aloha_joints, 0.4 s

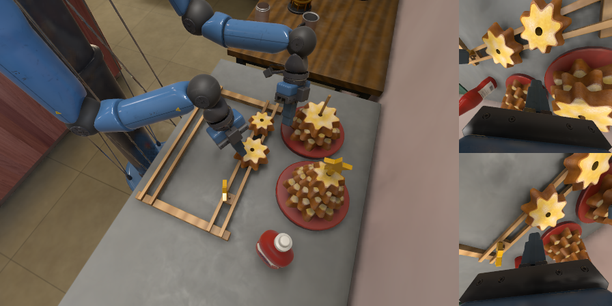R joints -17 -4 114 -10 -88 56, 479 -134 122, 41 -6 -91, 61 76 23, 0. L joints -12 24 76 25 -88 -21, 591 9 120, 9 -46 -89, 59 74 -32, 0. Torso joints 828. Base. Camera 554 -456 712, -16 45 -88, 96 28 -3
[-0.210, 0.426, 1.319, 0.442, -1.545, -0.367, 0.00, -0.299, -0.071, 1.998, -0.177, -1.534, 0.985, 0.00, 0.828, 0.000, 0.000, 0.000]

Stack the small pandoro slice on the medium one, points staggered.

[-0.273, 0.464, 1.217, 0.490, -1.515, -0.604, 0.00, -0.444, -0.162, 2.031, -0.372, -1.542, 1.405, 0.00, 0.828, 0.000, 0.000, 0.000]
